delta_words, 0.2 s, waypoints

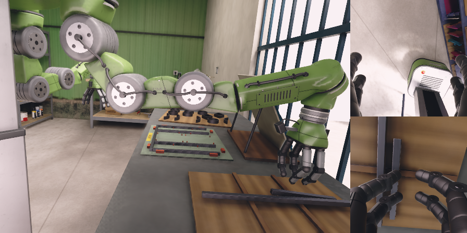R 330 250 529, -10 100 1, -15 -2 99, 19, tips 19 -17 146, 18 18 147, -18 17 147, -18 -17 147. L -456 235 1294, 0 100 0, 93 0 -36, 126, tips 18 74 147, 18 -74 147, -18 -74 147, -18 74 147. Base. Camera 314, 1 21 98, 100 -7 0

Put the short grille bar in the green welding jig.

R right 19 down 5 near 22 tipnear 1 cw 7 tipright 1 close 1t500501500i500500500m500500500r500500500 L right 0 tipaway 0 B500500500
